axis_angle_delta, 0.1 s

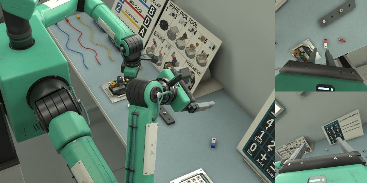R 434 -426 1359, 90 18 -40, 4 -94 -34, 110. L 476 92 979, 0 1 -100, -64 -77 0, 30. Base. Camera -122 -1189 2125, 33 69 -64, 89 -45 -2

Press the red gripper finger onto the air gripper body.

right position: 0.0 0.0 0.0; rotation: -0.48 -0.84 0.26 0.1
left position: -0.2 -2.0 -2.3; rotation: -0.02 -0.01 1.00 10.3
